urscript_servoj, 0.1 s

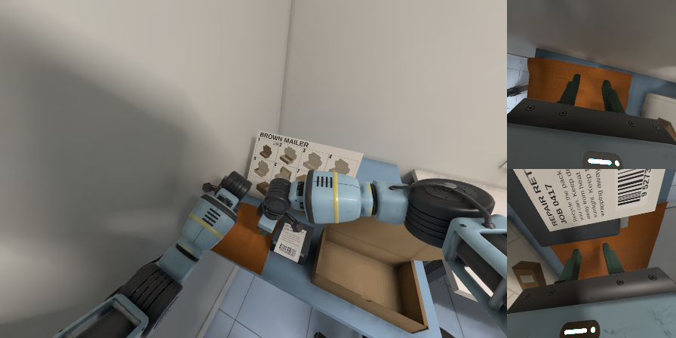R joints 103 19 -103 88 74 -64 8, 530 -44 811, 16 11 -98, -90 43 -10, 40. L joints 64 -4 -33 71 -7 -105 -88, 596 119 813, 25 33 -91, 89 -44 9, 40. Torso joints 436. Base. Camera 183 0 1358, 78 0 -63, 0 -100 0
servoj([1.8047, 0.3375, -1.8023, 1.5292, 1.2875, -1.1191, 0.1483]) # right
rq_move(161) # right
servoj([1.1168, -0.0742, -0.5724, 1.2408, -0.1165, -1.8288, -1.5367]) # left
rq_move(161) # left
set_torso([0.436])
set_base([0.000, 0.000, 0.0000])

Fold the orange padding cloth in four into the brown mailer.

servoj([1.7796, 0.3331, -1.7918, 1.4969, 1.3234, -1.1099, 0.1101]) # right
servoj([1.1294, -0.0852, -0.5748, 1.1849, -0.1126, -1.8204, -1.5407]) # left
set_base([0.000, 0.000, 0.0001])
